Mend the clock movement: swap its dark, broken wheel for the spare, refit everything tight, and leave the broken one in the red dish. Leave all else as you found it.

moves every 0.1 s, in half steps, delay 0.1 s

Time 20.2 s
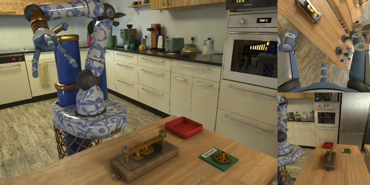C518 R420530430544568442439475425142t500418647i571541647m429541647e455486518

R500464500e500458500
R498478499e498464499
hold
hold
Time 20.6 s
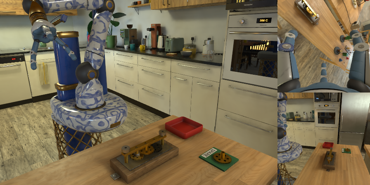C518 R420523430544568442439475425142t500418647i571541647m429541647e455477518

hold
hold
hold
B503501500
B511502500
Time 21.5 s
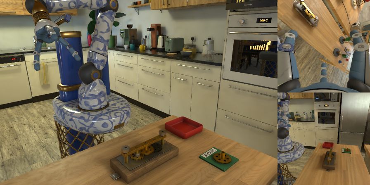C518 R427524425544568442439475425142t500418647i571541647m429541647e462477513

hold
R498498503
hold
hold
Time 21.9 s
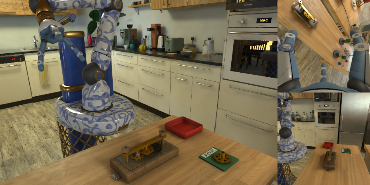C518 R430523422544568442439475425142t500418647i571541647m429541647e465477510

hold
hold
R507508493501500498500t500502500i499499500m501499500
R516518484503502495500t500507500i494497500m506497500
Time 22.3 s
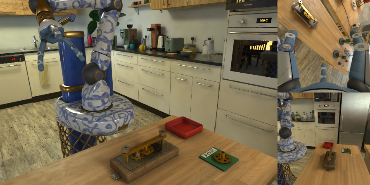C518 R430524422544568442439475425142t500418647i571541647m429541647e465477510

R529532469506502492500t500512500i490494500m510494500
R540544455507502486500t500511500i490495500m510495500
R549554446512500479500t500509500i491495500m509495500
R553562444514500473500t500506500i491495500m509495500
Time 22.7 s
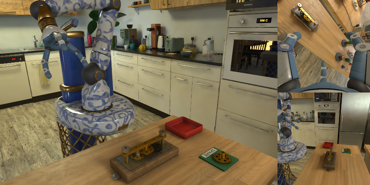C518 R438532415550567445437485424123t500431647i560535647m440535647e460474506

R557566445515500471500t500505500i491494500m509494500
R559564446514500476500t500505500i491495500m509495500
R560564447516502484500t500506500i491495500m509495500
R561562450518506495500t500507500i491495500m509495500
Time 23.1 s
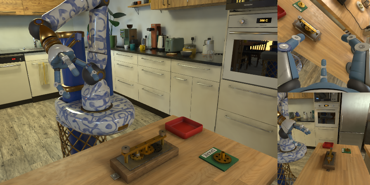C518 R451546403562563453436506423102t500438647i550529647m450529647e447471494

R553550461523506513500t500508500i490494500m510494500
R545538470528506526500t500508500i490494500m510494500
R540532474529506532500t500508500i490494500m510494500
R538530473528506534500t500508500i491495500m509495500
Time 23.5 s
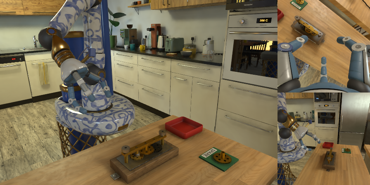C518 R462557395552578464432512428079t500447647i539522647m461522647e443471487

R538530473530506535500t500509500i495497500m505497500
R539532475528508536500t500512500i497498500m503498500
R539532475527508535500t500503499i495497498m505497498
R539532475525508534500t500515496i480488492m520488492e477524402
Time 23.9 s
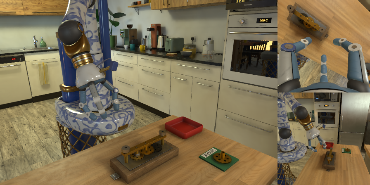C518 R470564390528594481426508433061t500459647i532519647m468519647e438473472

R536532476524508533500t500504500i500500499m500500499
R529528479521506529500t500511498i492495498m508495498
R522520486516504523500t500498502i510506504m490506504
R513512492507504514500
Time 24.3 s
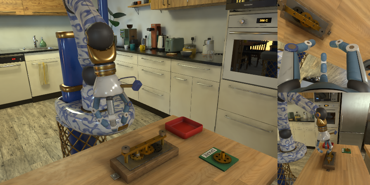C518 R476570386507600496423503437043t500466646i524514644m476514644e437478456

R504506498503502507500
Rt500498500
R500500500
hold
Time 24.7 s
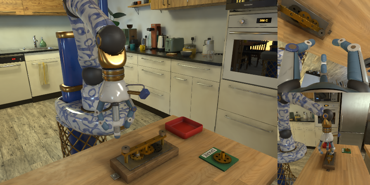C518 R477572385500600500422500438055t500464647i531518647m469518647e439481451

hold
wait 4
R510508500t500505500i495497500m505497500
R520522499
R526544498i495497500m505497500
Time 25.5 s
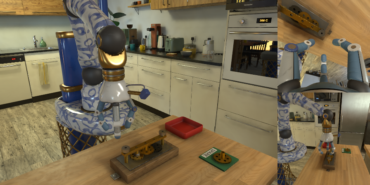C518 R479574385500600500421500438051t500466646i529517647m471517647e440481449

R528562498t500505500i496498500m504498500
R518560498t500504499i494497498m506497498
R506546499t500513495i483490492m517490492
R499532502t500502500i496498499m504498499
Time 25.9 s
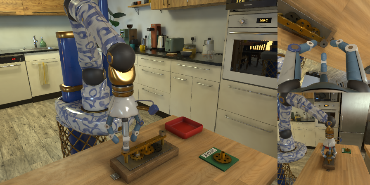C518 R484584384500600500422500438040t500472646i524514647m476514647e442485444

R500520500t500498502i504502502m496502502
R500510500i509505504m491505504
hold
hold
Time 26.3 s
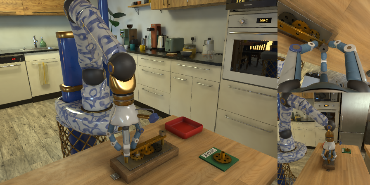C518 R484589384500600500422500438035t500474646i522512646m478512646e443486442

Ri501500500
Rt500502500i498499500m502499500
R500498500t500504500i496498500m504498500
R499496502500498500500t500504500i496498500
R499496502500496500500t500504500i496498500m504498500
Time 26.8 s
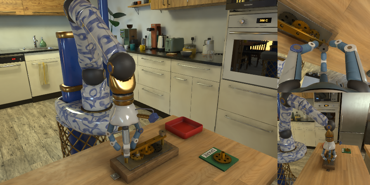C518 R483589385500600500422500438032t500477646i521512647m479512647e442486442

Rt500504500i496498500m504498500
R499498497500498500500t500504500i496498500m504497500
R499498497500498500500t500504500i496498500m504497500
R500500500500498500500t500499500i496497500m504497500
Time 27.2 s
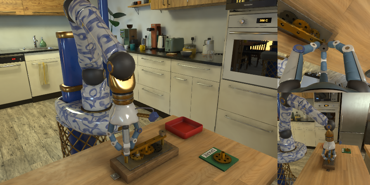C518 R483589385500600500423500436024t500480647i518510647m482510647e442486442

R500500500500490500500i495497500m505498500e491502496
R500500500500448500500t500504498i496498498m504498498e482506490
R500500500500406500500t500510497i491495495m510495495
R500500500500390500500t500514495i485491491m516493491
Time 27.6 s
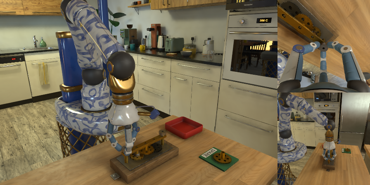C518 R483589385500600500443500418021t500481646i515511647m484507647e440486441

R500500500500386500500t500513494i484488490m518493490e470514484
R500500500500384500500
R500500500500384500500m517494491
R500500500502386501500i485488490e467520480
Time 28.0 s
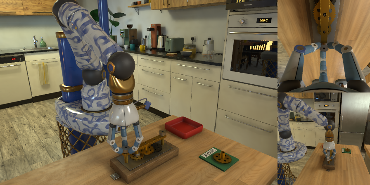C518 R483589385500600500538500407019t500483646i515511647m485507646e433490437

R500500500502386501500t500511495i486488491
R499498502500386500500
R501498503500384500500e465526481
R499500502502386501500m517495491
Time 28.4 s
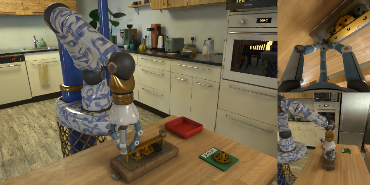C518 R483589384500600500591500459019t500483646i515511646m485507646e428493434

R499500502502386501500i485487490m518495491
R498500503500384500500i486487491
R498500503501384498500e467534480
R498500503502384501500
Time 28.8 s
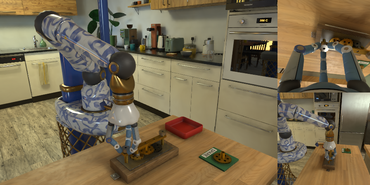C518 R484589384500600499589500545019t500483646i515511646m484507646e421499430

R498500503502386501500i485487491m518495491e473538479
R498500503500386500500
R496500502500386500500
R496500502502384501500e481538482
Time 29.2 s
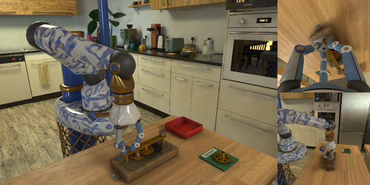C518 R484588384500600499512500599019t500483646i515510646m485507646e414509424

R496500502502392501500
R496500502500434500500m519496491
hold
hold
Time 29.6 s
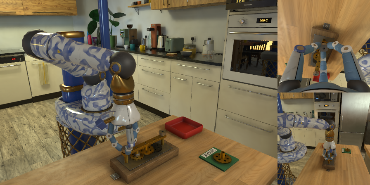C518 R484588385500600500461501592019t500483646i515510646m485507646e412514422

R494500501502500501500
hold
hold
R497500501500500500500
Rt500512494i485489491m519497491
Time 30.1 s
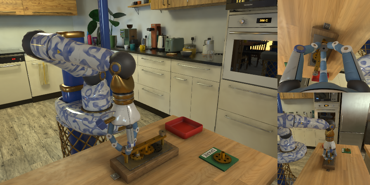C518 R484588385500600500460500592019t500483646i515510646m485507646e412514422

hold
R497500501
Rt500510495i487491493m515495493
Rt500504498i495496497m507499497
R494500501502506501500t500499500i501500500m499500500
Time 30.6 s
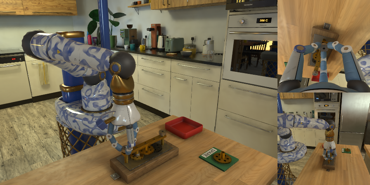C518 R484588384501600500460501592019t500483646i515510646m485508646e412514422

Rt500499500i501500500m499501500
R494502501499508502500t500499500i502501500m499501500
R497502501499542502500t500498500i502501500m499502500
R499500502500584500500t500497500i503502500m499502500
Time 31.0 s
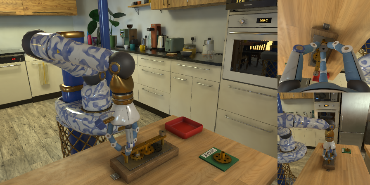C518 R483588384500600500463500593023t500480646i516511647m482508647e412514422

R500500500500606500500t500498499m499502499e517470514
R500500500500612500500
R500500500500610500500t500501500
R500498500500612500500t500501500m500499500e522468517
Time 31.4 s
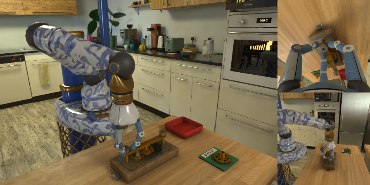C518 R483589384500600500544500590029t500478646i519513647m480511646e417505427

R500498500500610500500t500500501i501500500m499500500
R500500500500610500500
R502498501500610500500t500499500e528470516
R500498500500610500500t500499500i501499500
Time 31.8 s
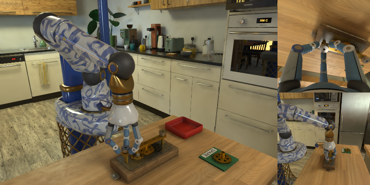C518 R483589385500600500596500527030t500478647i520513647m480511646e422498431

R498500499500610500500
R500500500500612500500m500501500e529476518
R502498501500610500500
R500498500500610500500
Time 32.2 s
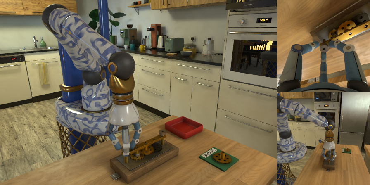C518 R483589385500600500589500455030t500477646i520512647m480511646e427494434

R500498500500610500500e528482516
R500498500500610500500
R500500500500610500500
R502500501500610500500
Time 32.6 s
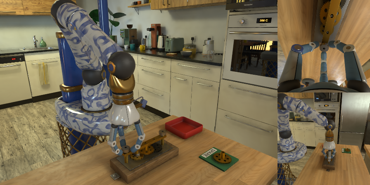C518 R483589385500600500525500403030t500477646i520512647m480512646e434489438

R500500500500610500500e524490514
R498498499500610500500
R500498500500610500500
R502498501499610502500e523492513
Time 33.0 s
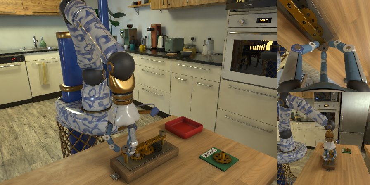C518 R483589385500600501445501417030t500477646i520512647m480512646e440487441

R500500500499610502500
R498500499500610500500
R500500500500610500500
R502500501500610500500
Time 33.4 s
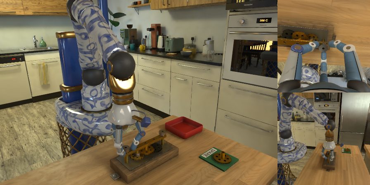C518 R483589384500600500400500497030t500477646i520512647m480512646e447485444

R500500500500610500500e518494510
R500498500500606500500
R500498500499572502500
R502500501499528502500
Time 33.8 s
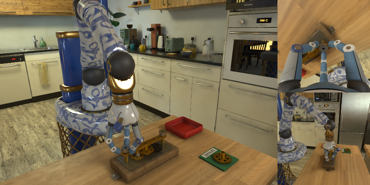C518 R483588385500600500428500569030t500477646i520512647m480512646e451484446

R500500500500504500500
R498500499
Rt500501500i498499500
Rt500505500i495498500m503498500
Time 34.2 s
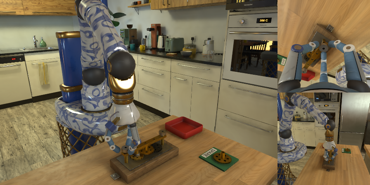C518 R483589385500600500432500573030t500477646i520512647m480512646e451484446

R500500500500498500500
Rt500505500i495497500m503498500
R500500500500498500500t500499500i500499500m504498500
R499500502500496500500t500499500
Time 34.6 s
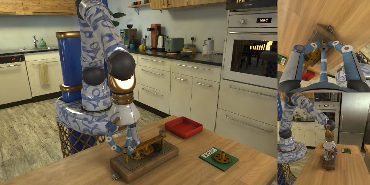C518 R483589384500600500431500572023t500481647i517510647m482510646e451484446

R499500502500494500500m504498500
R500500500500460500500t500506498i493496497m503498498
R500500500500414500500t500511496i487493494m508495495e480504491
R500500500500392500500t500513495i485492493m511494494
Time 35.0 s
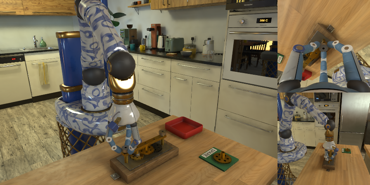C518 R483589385500600500416500555021t500481647i516509647m484509646e449484445

R500498500500386500500t500513494i485491492m513493493
R499498502500386500500t500513494i484490491m515493492
R499498502500386500500e472506488
R499498502500386500500
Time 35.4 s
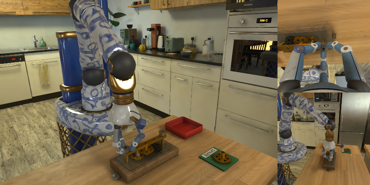C518 R484589384500600500404500472019t500482646i515509646m484509646e444485443

R497498501500386500500m515492492
R497498501500386500500
R497500501502388501500e470512484
R497500501502386501500
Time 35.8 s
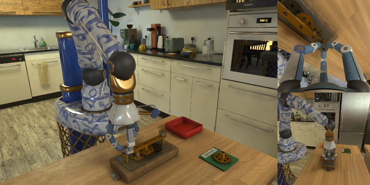C518 R484589384500600500450500414019t500482646i515508646m484509646e440486441

R497498501500386500500
R497498501500386500500e468516483
R497500501502386501500
R497500501500388500500
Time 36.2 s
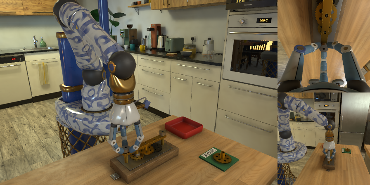C518 R484589385500600500543500410019t500482646i515509646m485509646e432491437

R497500501500388500500e466522482
R497500501502386501500
R498500499502386501500
R498500499500386500500e469528479
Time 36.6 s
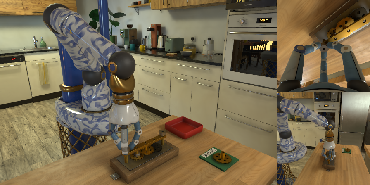C518 R484588385500600500597500474019t500483646i515509646m484509646e425496433

R498500499500386500500
R498500499500386500500
R497500501500388500500e470534480
R497500501500388500500
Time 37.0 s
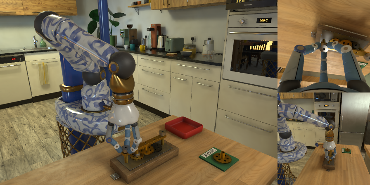C518 R483588385500600500588500548019t500483646i515509646m484509646e420500429

R500500500500386500500
R500500500502386501500e479538481
R499500502502386501500
R499500502500388500500i486490492m517492491
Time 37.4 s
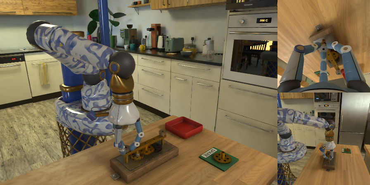C518 R483588384500600500520500598019t500483646i514509646m483509646e415508425

R499500502500390500500e482536483
R499500502500424500500
R499500502501470498500
hold
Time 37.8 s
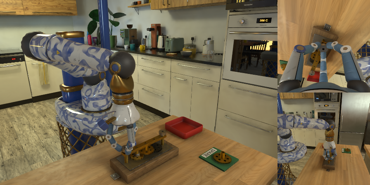C518 R483588384500600500447500585019t500482646i514508646m483508646e411516422

hold
Rt500511495i489492494m515494493
R501500503499504502500t500505498i495497497m506498497
Rt500499500i500501500m499500500
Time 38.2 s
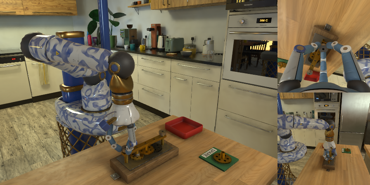C518 R483588384500600500447501585019t500482646i514508646m483508646e411515422

R502500501502512501500t500499500i501501500m499501500
R502500501502550501500t500499500i501501500m498501500
R502502501500592500500t500498500i501501500m498501500
R502500501498610499500t500497500i502502500m497501500e513468516
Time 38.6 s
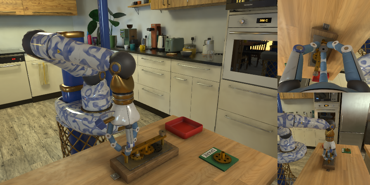C518 R484588385500600500471500596024t500480647i517510647m482509646e413514422

R500498500500614500500m498501500
R498498499500614500500i503502500m500501500
R500498500500614500500m500501500e522466517
R502500501500612500500
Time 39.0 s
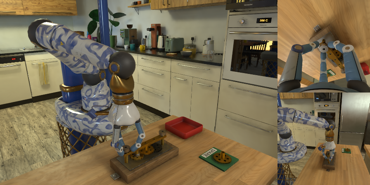C518 R484588384500600500554500584029t500477647i519511647m480510646e416506426

R500500500500612500500i501500500
R500498500500614500500i501500500e525470520
R500498500500614500500
R500500500500612500500
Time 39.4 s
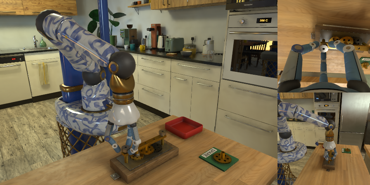C518 R484588385500600500599500513030t500477647i520512647m480511646e422499431

R500500500500612500500e529476518
R500498500500614500500
R500498500500614500500t500499500
R502498501500614500500e529482515
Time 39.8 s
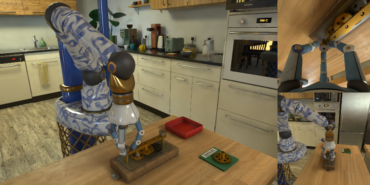C518 R484588384500600500574500433030t500477647i520512647m480511646e429493435

R500500500500614500500
R498500499500614500500
R500498500500612500500
R500498500500612500500e525488512
